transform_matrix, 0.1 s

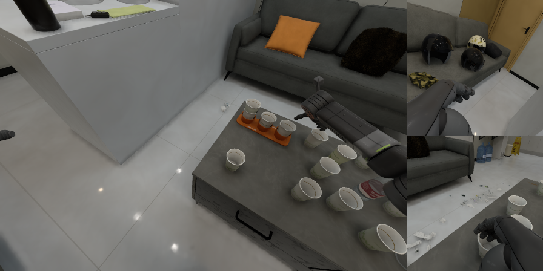R 732 -589 588, 50 -14 -86, -26 -96 0, 85, tips 15 -4 125, 21 97 126, 4 97 126, -12 97 122, -28 98 106. L 500 321 825, 80 22 -56, 27 -96 0, 96, tips 15 12 123, 21 -106 124, 4 -106 125, -13 -107 122, -28 -104 102. Base. Camera 328 -16 1030, 61 -15 -78, -14 -99 8
right matrix: 0.826 -0.265 0.498 0.732 -0.225 -0.964 -0.139 -0.589 0.517 0.002 -0.856 0.588; gripper: 0.085; thumb: 0.015 -0.004 0.125; index: 0.021 0.097 0.126; middle: 0.004 0.097 0.126; ring: -0.012 0.097 0.122; little: -0.028 0.098 0.106
left matrix: 0.541 0.267 0.798 0.500 0.149 -0.964 0.221 0.321 0.828 -0.001 -0.561 0.825; gripper: 0.096; thumb: 0.015 0.012 0.123; index: 0.021 -0.106 0.124; middle: 0.004 -0.106 0.125; ring: -0.013 -0.107 0.122; little: -0.028 -0.104 0.102
base: 0.000 0.000 0.000

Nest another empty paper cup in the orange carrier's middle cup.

right matrix: 0.790 -0.388 0.475 0.704 -0.332 -0.922 -0.202 -0.631 0.516 0.002 -0.857 0.579; thumb: 0.015 -0.003 0.125; ring: -0.012 0.098 0.122
